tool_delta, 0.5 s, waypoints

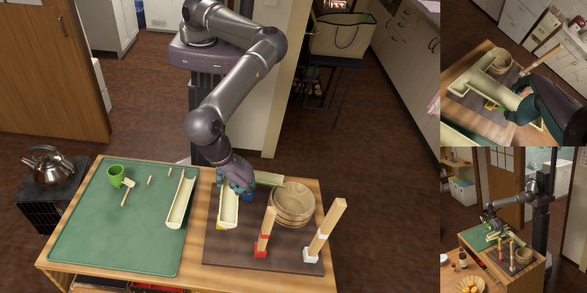R 54 609 472, -18 98 7, 98 19 -7, 39, tips 15 19 124, 23 73 125, 7 73 126, -10 42 56, -22 42 51. Base. Camera 853, 3 70 71, 100 -4 0

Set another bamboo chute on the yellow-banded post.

R503501508499499500486t503530491i498484496m499483495r500500500l501499500 B500500500
